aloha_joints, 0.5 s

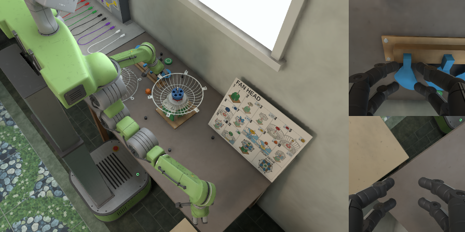R joints 85 0 71 36 130 135 -11, 122 -669 98, 0 1 -100, 56 83 1, 36, tips 19 -26 147, 18 26 146, -18 26 147, -18 -26 147. L joints -28 -27 73 56 22 -101 -31, 504 22 49, 36 1 -93, 0 100 0, 24, tips 18 20 147, 18 -20 147, -18 -20 147, -18 20 147. Torso joints 726. Base. Camera -165 -854 1350, 35 40 -84, 75 -66 0
[-0.483, -0.466, 1.274, 0.986, 0.377, -1.770, -0.547, 0.19, 0.018, 0.020, 0.147, 0.018, -0.020, 0.147, -0.018, -0.020, 0.147, -0.018, 0.020, 0.147, 1.486, -0.004, 1.232, 0.622, 2.267, 2.354, -0.196, 0.28, 0.019, -0.026, 0.147, 0.018, 0.026, 0.146, -0.018, 0.026, 0.147, -0.018, -0.026, 0.147, 0.726, 0.000, 0.000, 0.000]

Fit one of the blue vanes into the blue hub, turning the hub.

[-0.483, -0.465, 1.262, 0.984, 0.369, -1.752, -0.553, 0.12, 0.018, 0.015, 0.147, 0.018, -0.015, 0.147, -0.018, -0.015, 0.147, -0.018, 0.015, 0.147, 1.486, -0.004, 1.232, 0.622, 2.267, 2.354, -0.195, 0.28, 0.019, -0.026, 0.147, 0.018, 0.026, 0.146, -0.018, 0.026, 0.147, -0.018, -0.025, 0.147, 0.726, 0.000, 0.000, 0.000]
